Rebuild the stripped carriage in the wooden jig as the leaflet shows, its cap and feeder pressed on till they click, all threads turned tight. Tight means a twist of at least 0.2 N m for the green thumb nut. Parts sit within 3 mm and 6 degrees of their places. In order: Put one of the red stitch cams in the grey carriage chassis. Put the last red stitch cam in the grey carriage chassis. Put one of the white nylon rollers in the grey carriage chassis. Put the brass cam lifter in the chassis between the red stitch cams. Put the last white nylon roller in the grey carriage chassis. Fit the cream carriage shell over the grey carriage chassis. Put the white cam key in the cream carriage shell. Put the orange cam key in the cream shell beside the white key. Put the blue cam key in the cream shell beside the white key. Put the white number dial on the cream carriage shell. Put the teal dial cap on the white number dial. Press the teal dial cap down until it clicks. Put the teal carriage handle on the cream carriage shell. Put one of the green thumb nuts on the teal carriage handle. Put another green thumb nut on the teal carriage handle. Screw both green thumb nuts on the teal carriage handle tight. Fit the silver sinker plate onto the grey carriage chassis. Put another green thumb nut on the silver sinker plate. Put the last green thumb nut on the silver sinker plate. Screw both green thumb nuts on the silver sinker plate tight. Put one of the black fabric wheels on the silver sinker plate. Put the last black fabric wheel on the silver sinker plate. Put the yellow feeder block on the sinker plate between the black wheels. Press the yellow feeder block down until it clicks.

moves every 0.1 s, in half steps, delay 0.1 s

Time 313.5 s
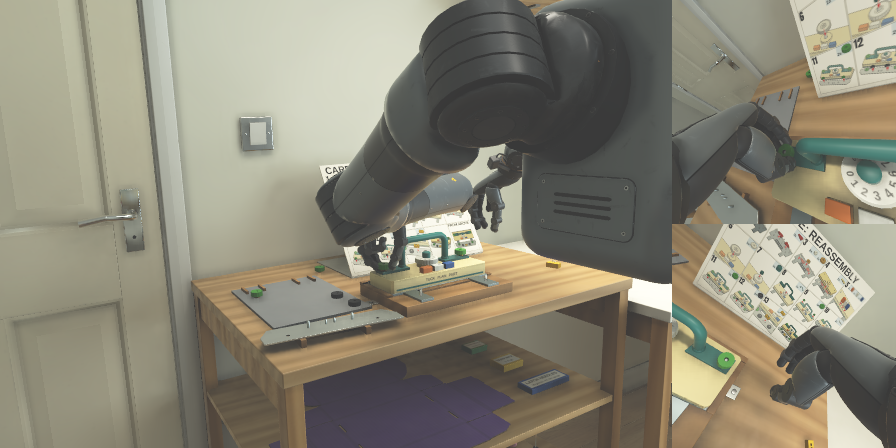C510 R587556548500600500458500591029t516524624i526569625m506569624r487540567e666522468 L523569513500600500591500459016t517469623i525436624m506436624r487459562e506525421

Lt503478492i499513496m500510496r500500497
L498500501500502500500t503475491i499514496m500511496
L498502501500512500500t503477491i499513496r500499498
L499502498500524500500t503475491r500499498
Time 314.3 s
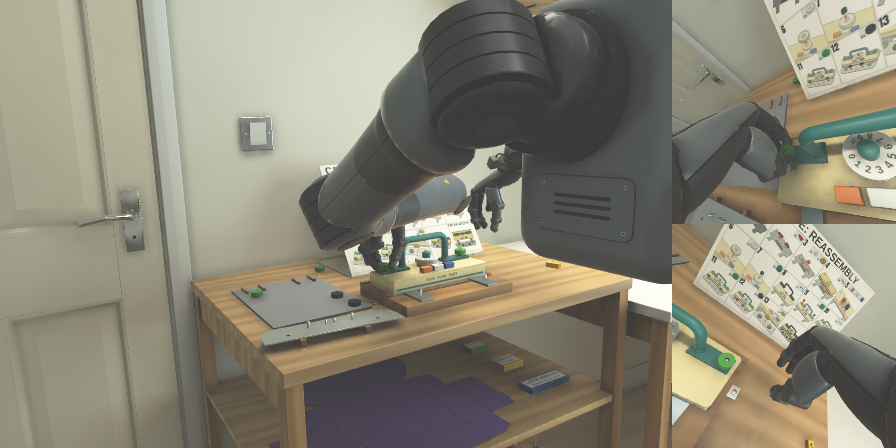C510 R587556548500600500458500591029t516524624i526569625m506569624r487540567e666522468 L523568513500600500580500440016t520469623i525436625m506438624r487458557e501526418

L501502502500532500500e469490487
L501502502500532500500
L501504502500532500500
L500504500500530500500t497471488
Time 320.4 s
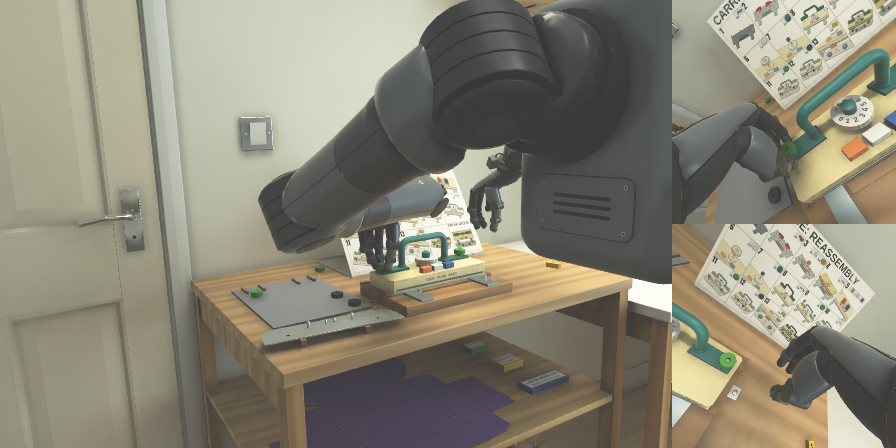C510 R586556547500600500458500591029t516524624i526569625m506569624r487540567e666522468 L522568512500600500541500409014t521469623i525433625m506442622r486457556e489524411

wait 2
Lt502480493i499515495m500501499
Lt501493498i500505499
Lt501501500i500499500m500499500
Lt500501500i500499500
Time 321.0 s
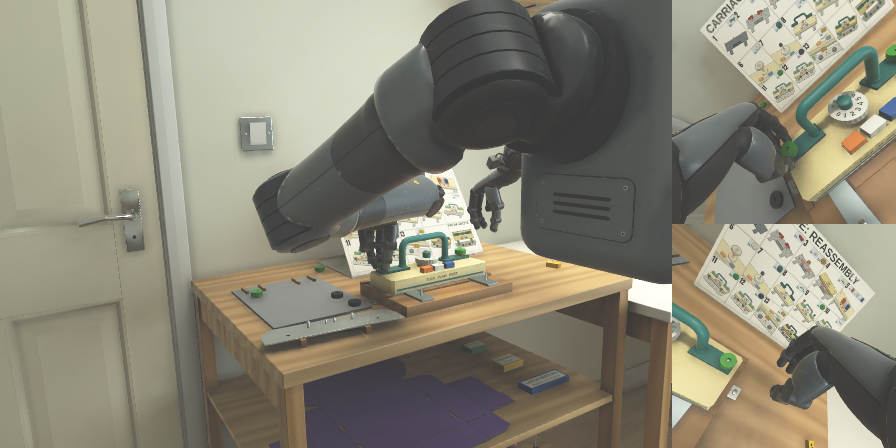C510 R586556547500600500458500591029t516524624i526569625m506569624r487540567e666522468 L522568512500600500536500407013t516468623i525433625m506443622r486457556e487524410

Lt500501500i500498500m500498500
Lt500501500i500498500m500497500
Lt500505500i500495500m500491501r500501502
Lt500507500i500497500m500489502r500501505
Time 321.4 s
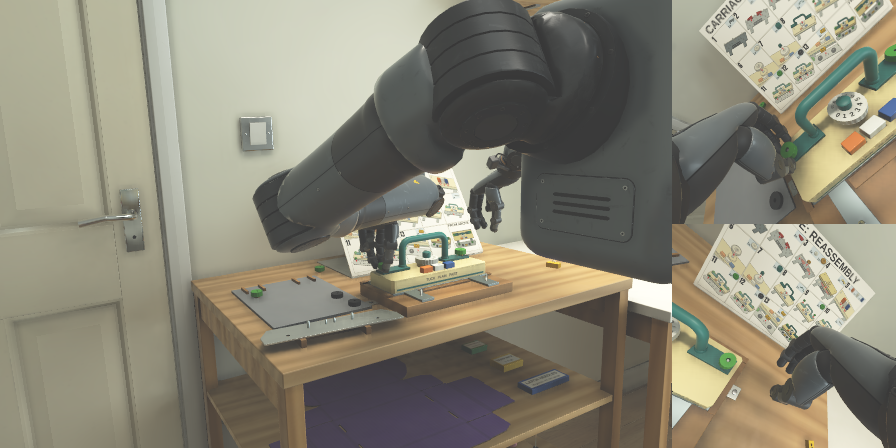C510 R586556548500600500458500591029t516524624i526569625m506569624r487540567e666522468 L522568513500600500535500406020t516471623i526430625m506440622r486457556e487524410

Lt501506500i500500499m500488502r500502506
Lt501503500m500494501r500502506
R495502498500498500500t500498500i500502500m500503501 L496498497i500501500m500499501r500501505
R476506488500490500500 L491476496
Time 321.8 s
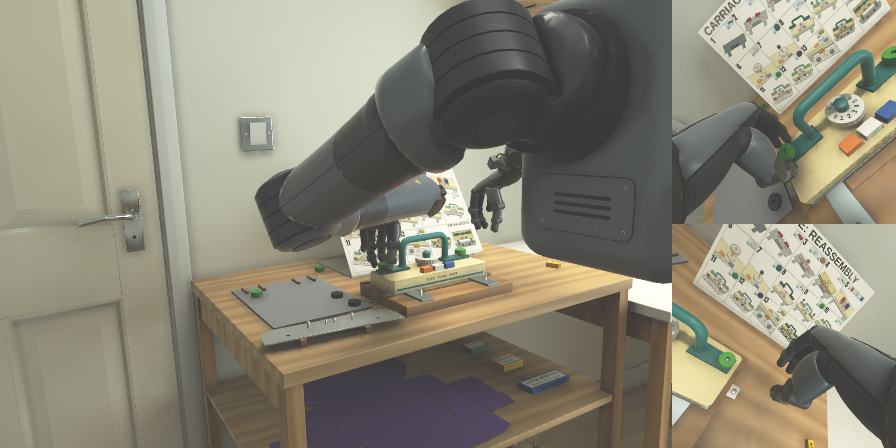C510 R587556548500600500458500591029t516524624i526569625m506569624r487540567e666522468 L523568513500600500535500406032t517477623i526429624m506428624r487460564e488524410

R454510476500482500500m500502500 L482456491t500499500r500500502
R438514466500478500500 L454456476
R434516462500476500500 L426472459e447480453
R439520464500476500500 L419482456499500498500e445480445
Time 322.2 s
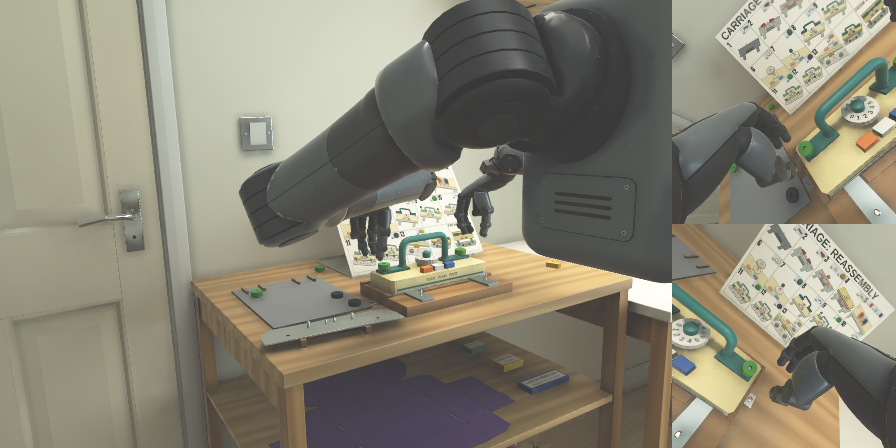C510 R577558542500600500446500584033t516522624i526571625m506571624r487540567e663524469 L516560509499600500535500406031t517477623i526429625m506429625r487460566e483522407

R452522473501480502500 L431486461
R475528486 L462492479
R494530496500496500500
R502522499
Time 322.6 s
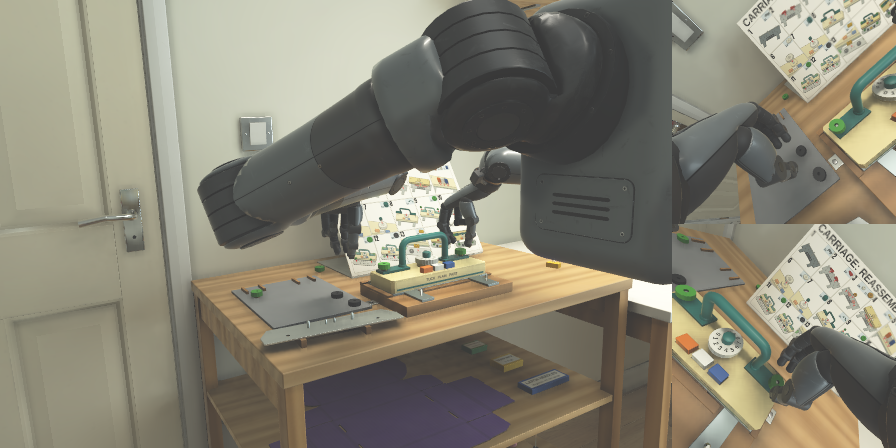C510 R567563537500600500437500577033t516522624i526571625m506571624r487540567e659526470 L504557502500600500535500406031t517477623i526429625m506429625r487460566e474519397

R503510501
hold
hold
R503506501
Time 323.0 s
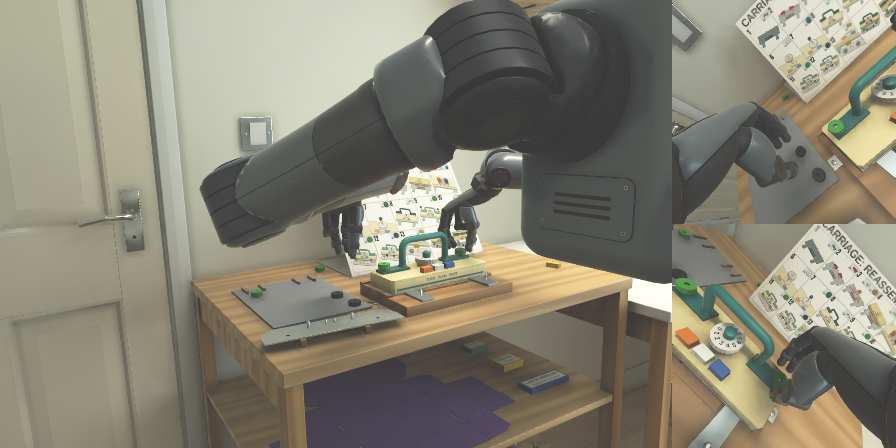C510 R568565537500600500436500577033t516522624i526571625m506571624r487540567e659527470 L504557503500600500535500406031t517477623i526429625m506429625r487460566e474519398

R504512504 L500502500
R504516503
R500514500
R499510498
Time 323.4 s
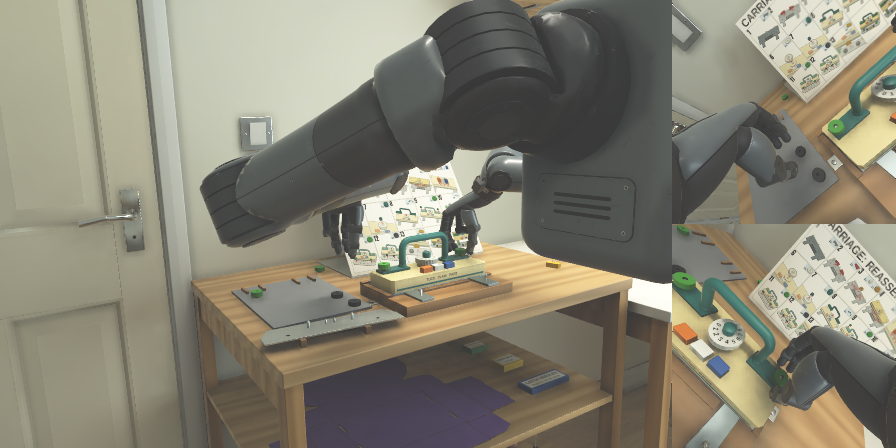C510 R569567538500600500436500577033t516522624i526571625m506571624r487540567e659528469 L504557503500600500535500406031t517477623i526429625m506429625r487460566e474519397

hold
R500502500
Rt500505500i500496500m500497500
Rt500510500i499491500m500492500
Rt500512500i499488500m500488500
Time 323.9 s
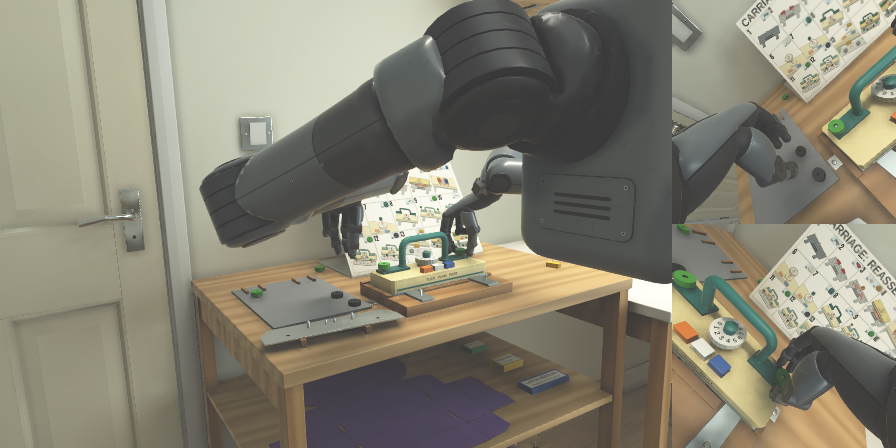C510 R568567538500600500436500577031t516523624i526570625m506570624r487540567e659528469 L504557503500600500535500406031t517477623i526429625m506429625r487460566e474519397

Rt501505498i500498499m500499499
Rt502514495i500496497m500498497r500500498
Rt503525490i499491495m500492495r500500497
Rt503529488i499487495m500488495r500500497
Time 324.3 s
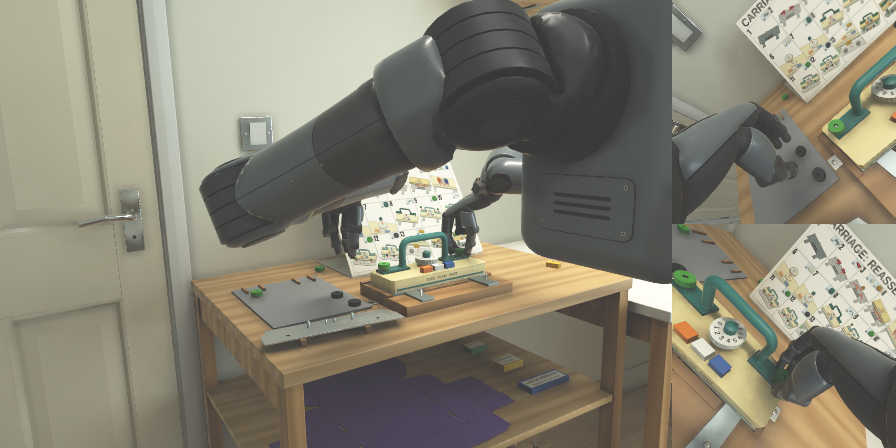C510 R569568538500600500436500577020t517529623i525565624m506565624r487540566e659528469 L504557503500600500535500406031t517477623i526429625m506429625r487460566e474519397

Rt503527489i499485495r500500497
Ri499484495r500500497
Rr500500497
Rt503527489r500500497
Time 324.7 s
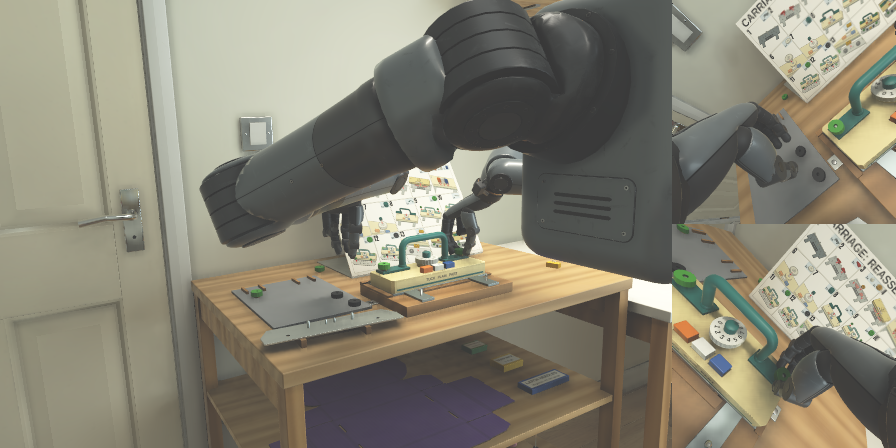C510 R569568538500600500437500577018t517531623i525566624m506564623r487540562e659528469 L504557503500600500535500406031t517477623i526429625m506429625r487460566e474519397

R498500501500502500500
R498500501500512500500r500501497
R498500501500524500500
R498500501500528500500
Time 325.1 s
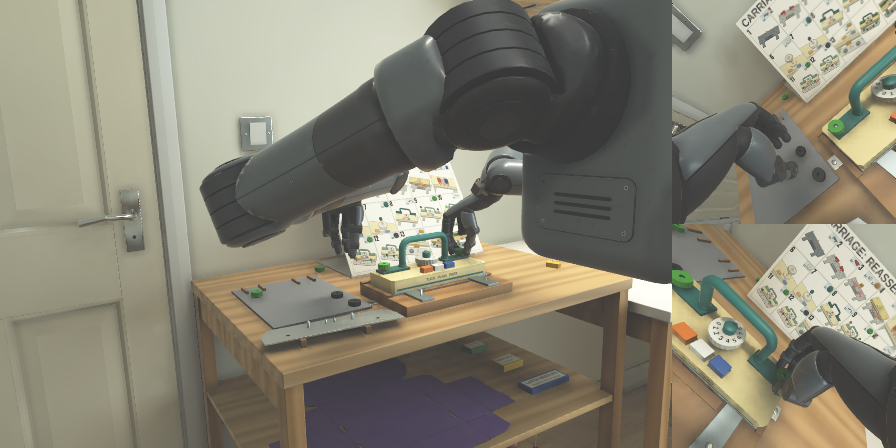C510 R569568538500600500440500580017t517531623i525565624m506564623r487541559e659529469 L504557503500600500535500406031t517477623i526429625m506429625r487460566e474519397

R499500503500530500500r500501499e488502504
R499500503500530500500
R499500503502530499500
R499500503502532499500
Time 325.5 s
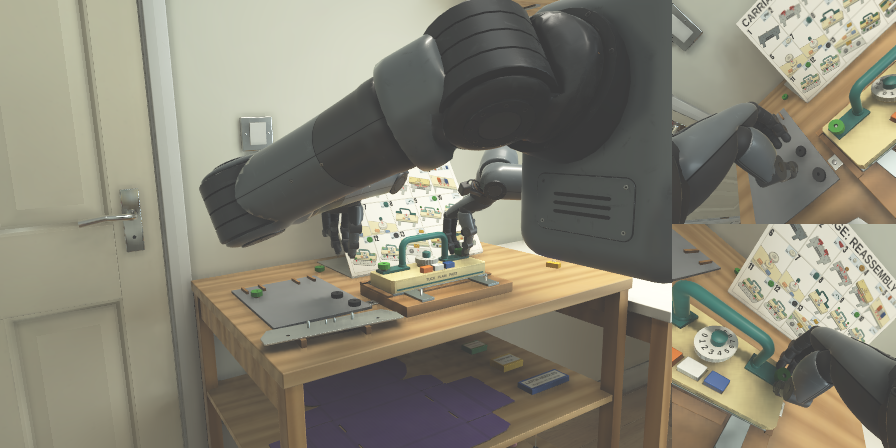C510 R568568538500600499459500591017t515531623i525564624m506564623r487542557e656531469 L504557503500600500535500406031t517477623i526429625m506429625r487460566e474519397

R499500503500532500500
R499498503500530500500
R499498503502530499500
R501500502502532499500
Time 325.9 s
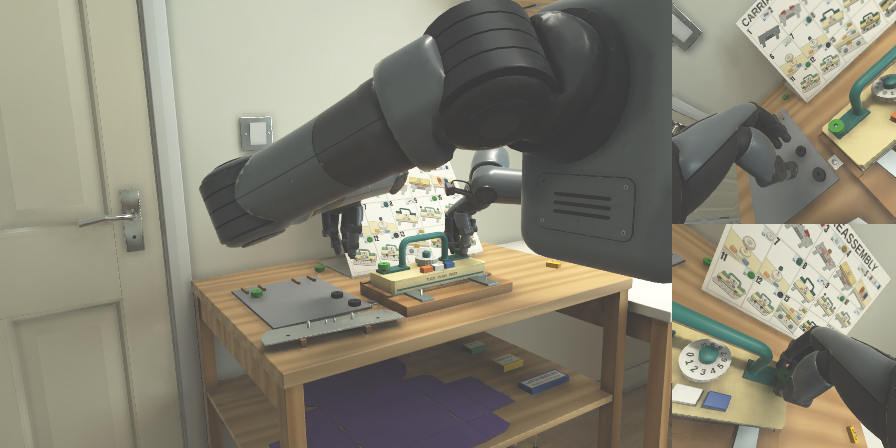C510 R568568538500600499480500598017t515531623i525564624m506564623r487542557e652533469 L504557503500600500535500406031t517477623i526429625m506429625r487460566e474519397

R501500502500532500500
R501498502500530500500
R501498502502528499500
R501498502502518499500
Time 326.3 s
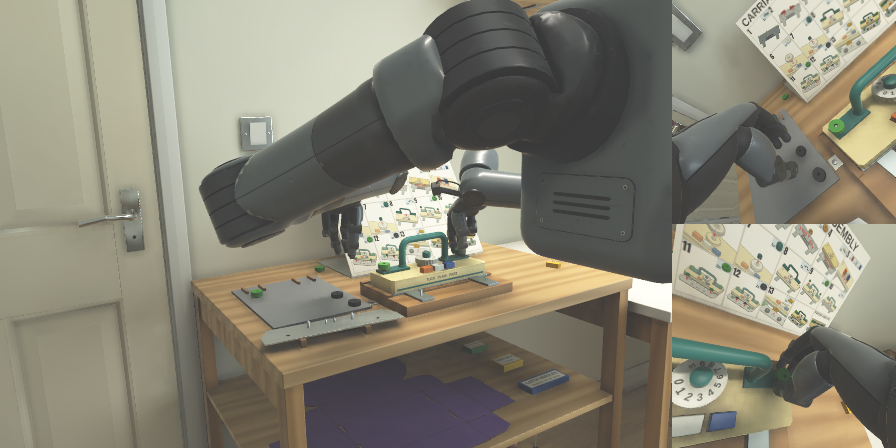C510 R568568538500600500503500600017t515531623i525564624m506564623r487542557e646536469 L504557503500600500535500406031t517477623i526429625m506429625r487460566e474519397

hold
hold
R501498502500500500500
hold
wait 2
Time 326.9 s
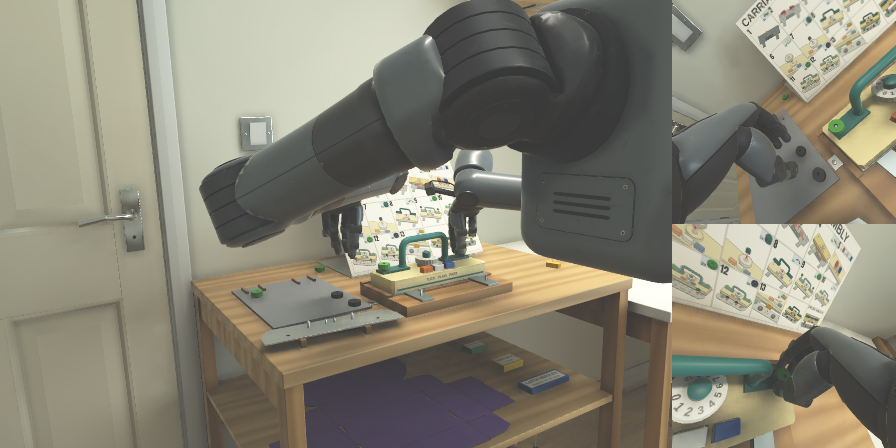C510 R568568538500600500511500599017t515531623i525564624m506564623r487542557e644536469 L504557503500600500535500406031t517477623i526429625m506429625r487460566e474519397

Rt506527489m500488495r500501500
Rt506526491i499487496m500489496
Rt503513496i499494498m500495498
Rt499500500i500500499m500501500r500499500
Rt499499500i500501500
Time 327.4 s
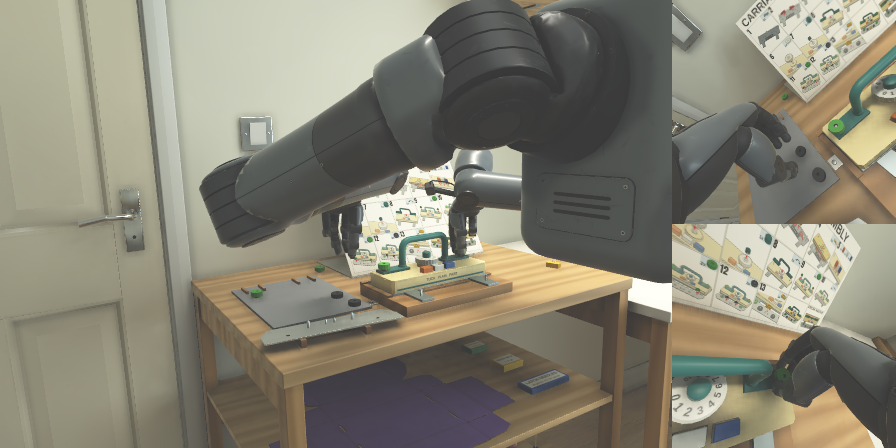C510 R568568538500600500511500599018t516530623i525564624m506564624r486543557e644536469 L504557503500600500535500406031t517477623i526429625m506429625r487460566e474519397

Rt499499500i500501500m500502500
Rt500500499i500502500m500502500
Rt500498499i500503500m500503500
Rt500497499i500503500
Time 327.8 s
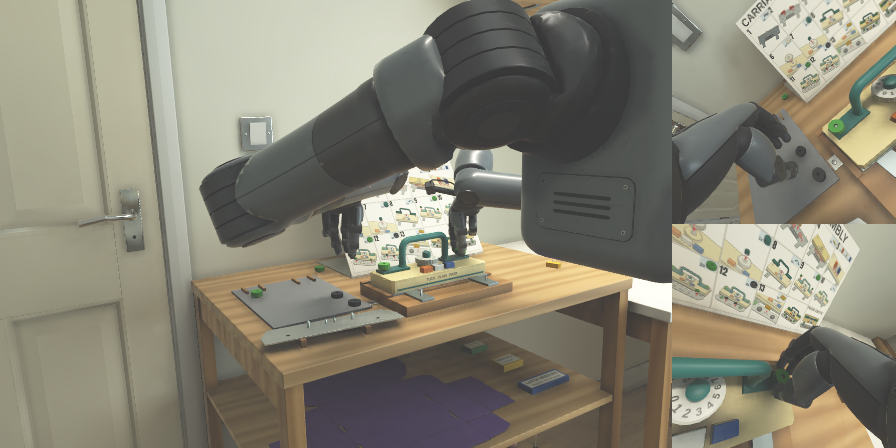C510 R568567538500600500511500599023t515527623i525566624m506567624r487542557e644536469 L504557503500600500535500406031t517477623i526429625m506429625r487460566e474519397

Ri500501500m500501500
R500504500500480500500t500497500i500501500r500499502
R500504500498450501500t501498501i500501501m500501501r500499505
R502504499498432501500i500502501r500499505e556474501
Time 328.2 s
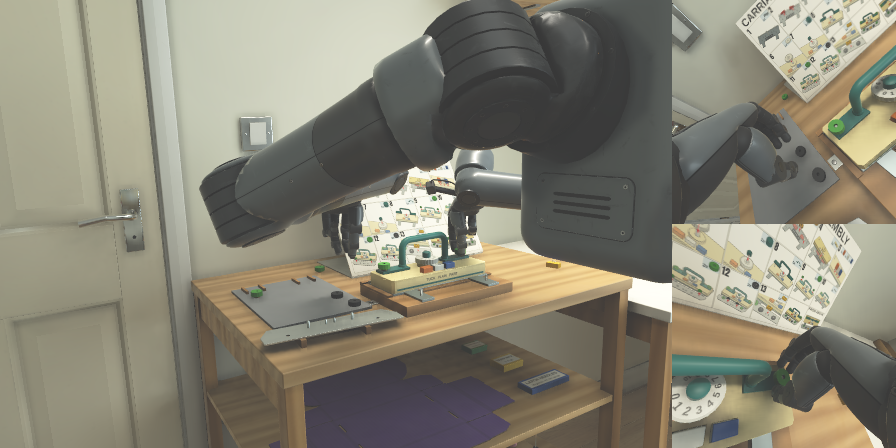C510 R568567538500600500506500600028t515524622i525568624m506569624r487542557e646536469 L504557503500600500535500406031t517477623i526429625m506429625r487460566e474519397

R501502497500426500500t501500501r500499506
R501502497500424500500m500501500r500499505
R502502499498426501500t501500500r500500504
R500500500499444503500
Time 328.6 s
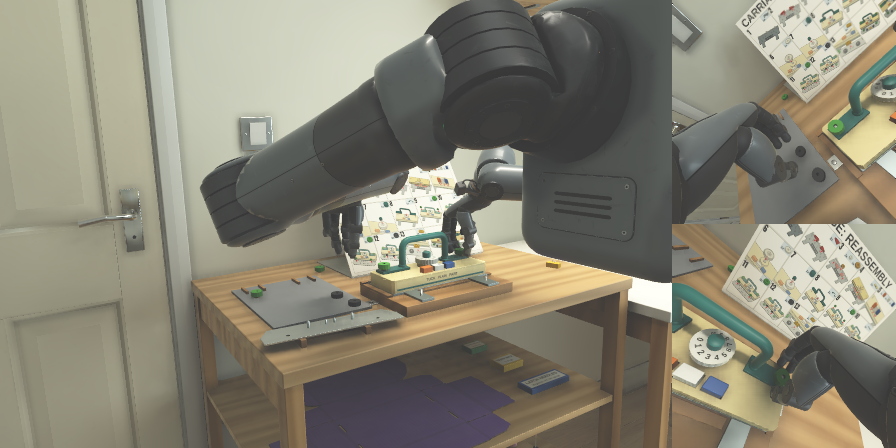C510 R568567538501600500454500589031t516523624i526570625m506570625r487540564e656530469 L504557503500600500535500406031t517477623i526429625m506429625r487460566e474519397

hold
hold
Ri500499500
R500504500500500500500t500506500i499493500m500494500
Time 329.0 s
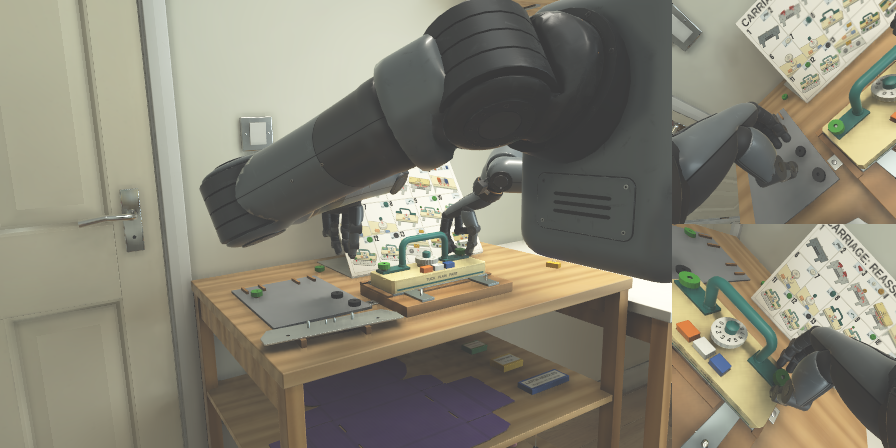C510 R568567538500600500434500575031t517523623i526570625m506571624r487540566e659527469 L504557503500600500535500406031t517477623i526429625m506429625r487460566e474519397

Rt500512500i499489500m500488500
Ri499494500
Rt500498500m500495500
Rt501508498i500494498m500497498
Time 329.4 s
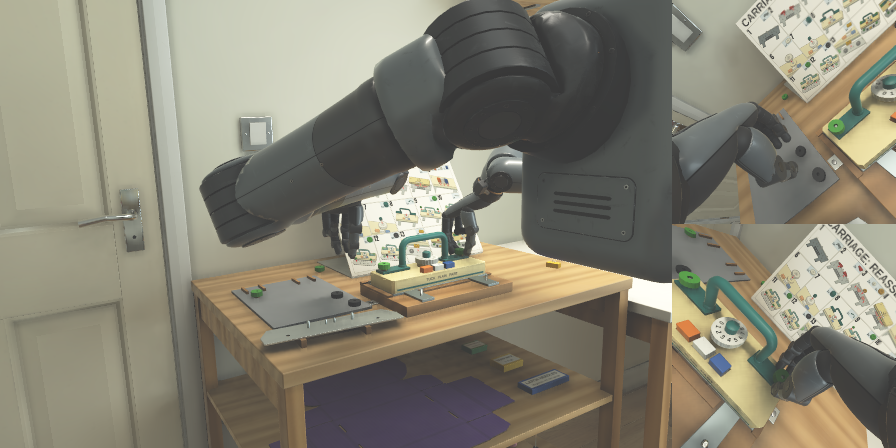C510 R568567538500600500434500575019t516528624i525563626m506563626r487540566e659527469 L504557503500600500535500406031t517477623i526429625m506429625r487460566e474519397

Rt502520493i499488496m500492495r500500497
Rt503530488i499484494m500487493
Rt504531487i499484494r500500497
Rt504531488i499483494m500486494r500500497
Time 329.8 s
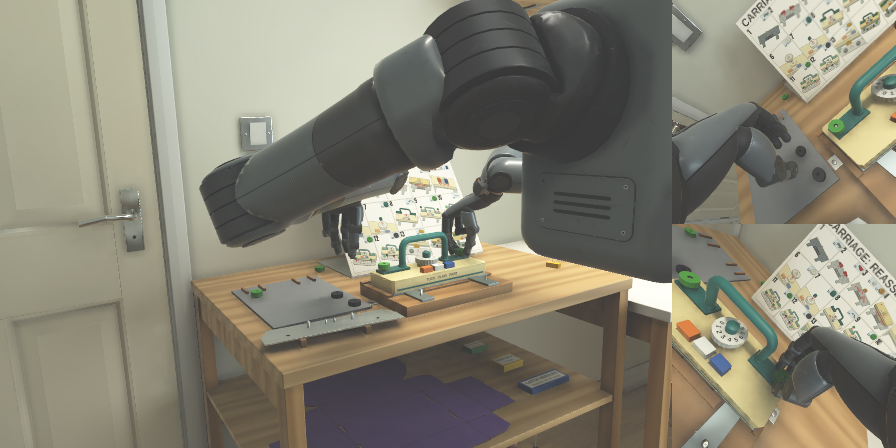C510 R568567538500600500434500575017t516529623i525562625m506562624r487541564e659527469 L504557503500600500535500406031t517477623i526429625m506429625r487460566e474519397

Rr500500497
Rr500500497
hold
Rt505530488r500501497
R500502500500510500500
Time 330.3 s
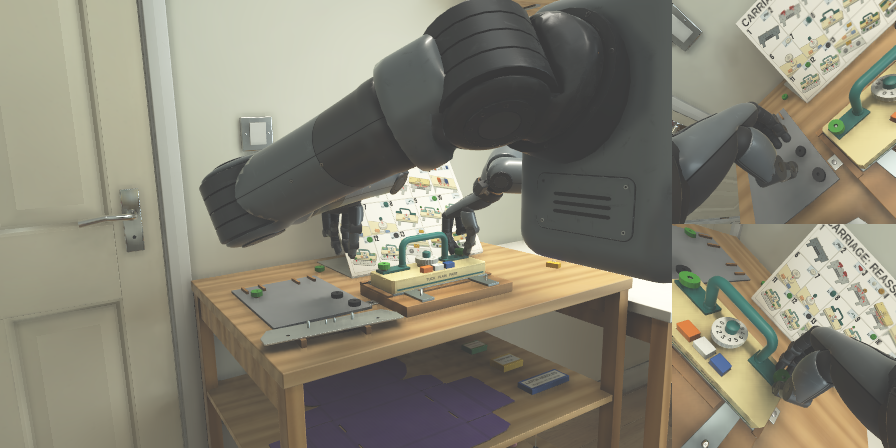C510 R568567538500600500434500575016t516529623i525562625m506562624r487541560e659527469 L504557503500600500535500406031t517477623i526429625m506429625r487460566e474519397

R500502500500524500500
R500502500500534500500i499484494r500501499
R500502500499536498500
R500502500499536498500
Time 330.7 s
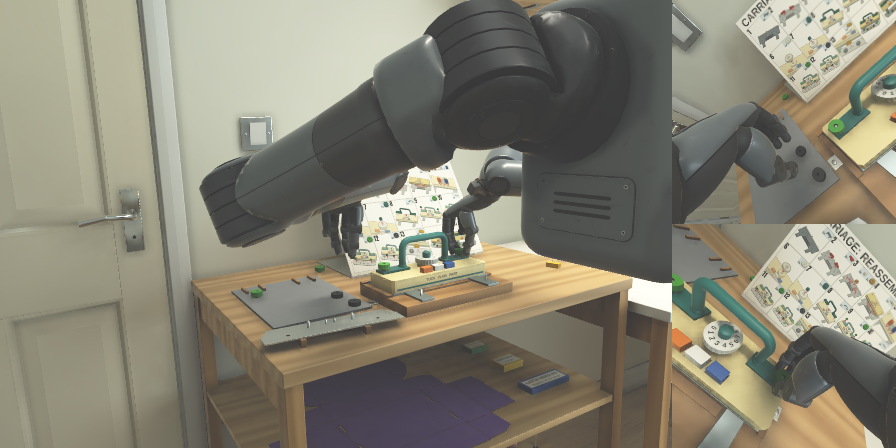C510 R568567538499600500446500584016t516529623i525562625m506562624r487542557e658530469 L504557503500600500535500406031t517477623i526429625m506429625r487460566e474519397

R500502500500538500500
R500500500502538499500e480506505
R499500498502536499500
R500502500500536500500
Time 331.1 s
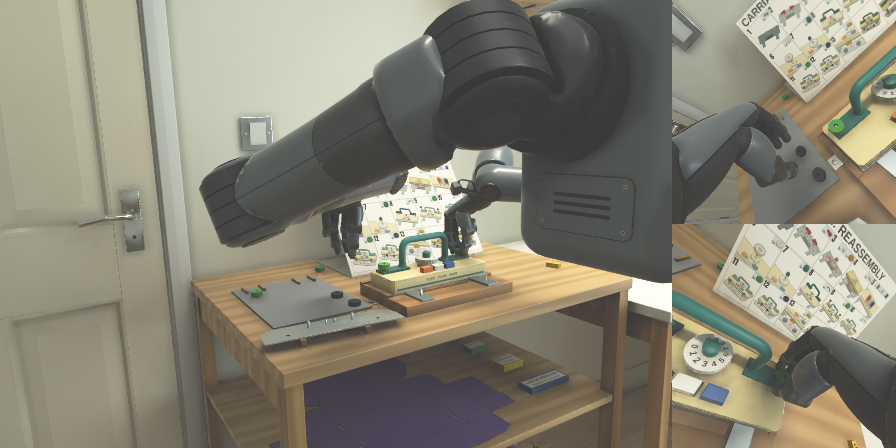C510 R568567538500600500472500596016t516529623i525562625m506562624r487542557e654532469 L504557503500600500535500406031t517477623i526429625m506429625r487460566e474519397

R500502500500538500500
R500500500499538498500
R498500501499536498500
R499500498500526500500
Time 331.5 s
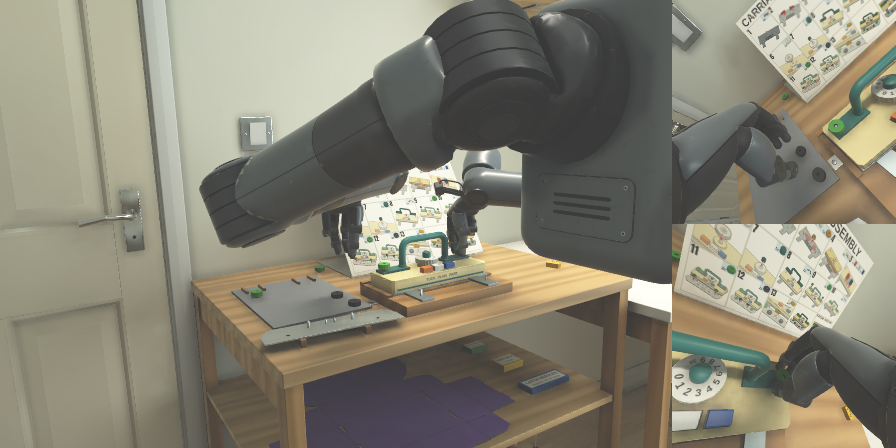C510 R568568538500600500496500600016t516529623i525562625m506562625r487542557e648535469 L504557503500600500535500406031t517477623i526429625m506429625r487460566e474519397

R499500498502512499500
Rt505529489r500501499
R500500500500500500500
Rt505527490i499485494m500487494
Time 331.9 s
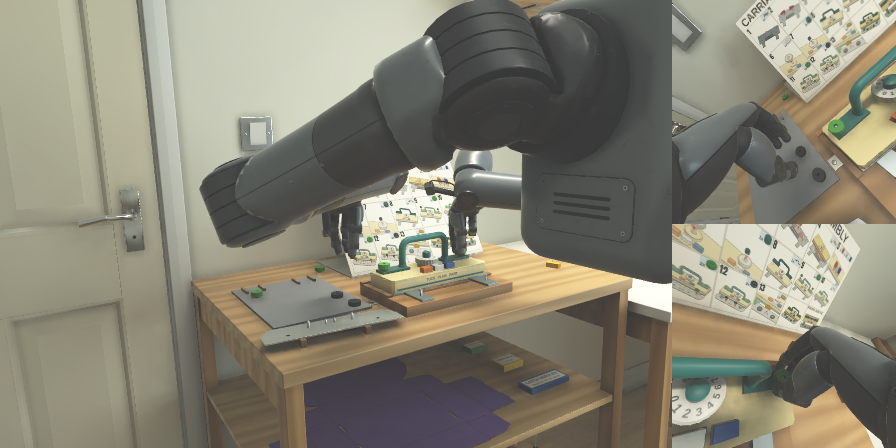C510 R568568538500600500511500599016t516529623i525562625m506562625r486543557e644536469 L504557503500600500535500406031t517477623i526429625m506429625r487460566e474519397

Rt502514497i499493498m500494498
Rt499500500i500501500m500500501r500499501
Rt500499500m500501500
Ri500502500m500502500
Rt500499499i500502500m500502499
Rt500497500i500503500m500503500
